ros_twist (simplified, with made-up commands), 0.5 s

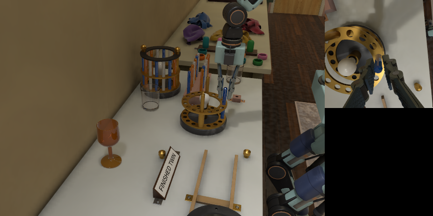R 419 88 144, 0 -1 -100, -100 -3 0, 18. Base. Camera 371 1114 669, 23 -83 -51, -96 -27 0

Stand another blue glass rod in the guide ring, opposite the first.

twist: {linear: {x: 0.000, y: 0.000, z: 0.016}, angular: {x: 0.00, y: 0.00, z: 0.00}}
gripper: {position: 0.026}
cmd_vel: {linear: {x: 0.000, y: 0.000}, angular: {z: 0.000}}
